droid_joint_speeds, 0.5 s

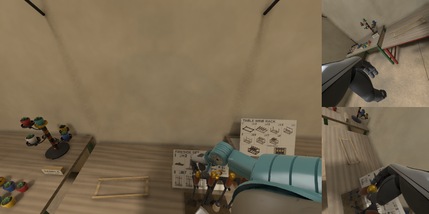R joints -38 41 20 116 37 -58 17, 246 -446 1074, -18 4 -98, 96 -19 -19, 19, tips 15 28 124, 21 63 125, 4 61 125. L joints -63 33 12 104 48 -8 -13, 95 419 983, 0 0 -100, -100 0 0, 49, tips 15 -15 124, 21 -79 126, 4 -79 125. Torso joints 627. Base. Head -41 33. Camera 79 -58 1706, 64 -55 -54, -65 -76 0

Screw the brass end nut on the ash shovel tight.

[0.53, -0.74, 0.02, 0.07, -1.14, -1.00, 1.41, 0.95, 0.000, 0.000, 0.000, 0.000, 0.000, 0.000, 0.000, 0.000, 0.000, 0.00, 0.00, 0.00, 0.00, 0.00, 0.00, 0.00, 0.49, 0.000, 0.000, 0.000, 0.000, 0.000, 0.000, 0.000, 0.000, 0.000, 0.000, 0.000, 0.000, 0.000, 0.00, 0.00]
